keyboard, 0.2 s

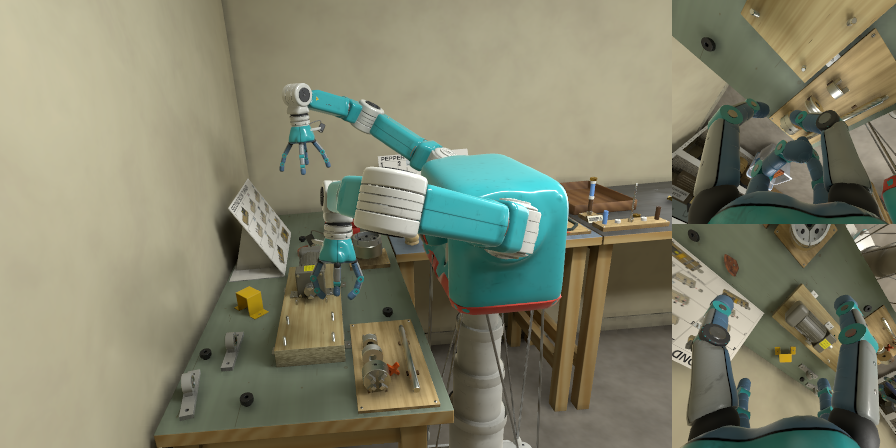R -120 261 1299, 0 100 0, 0 0 -100, 126, tips 0 -73 123, 72 0 123, 0 72 123, -72 0 123. L -36 451 814, -10 98 -18, -1 18 98, 0, tips 0 18 123, 30 0 123, 0 17 79, -30 0 123. Base. Camera 634, -3 33 94, 100 8 0

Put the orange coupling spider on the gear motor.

L> d37 f23 s14 l2
